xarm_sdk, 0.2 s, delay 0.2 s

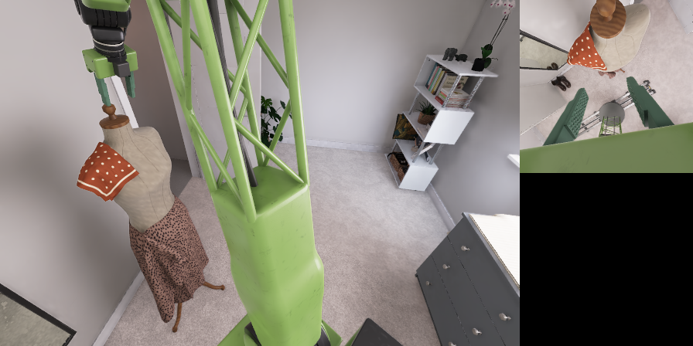R 756 -32 1659, 33 8 -94, 23 -97 0, 66. Base. Camera 1 134 1904, 55 -55 -63, -71 -71 0
arm.set_servo_cartesian([756.0, -31.9, 1659.1, -179.7, -20.1, 13.3])
arm.set_gripper_position(542)
base.move(0.0, 0.0, 0.0)

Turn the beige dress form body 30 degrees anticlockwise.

finish()
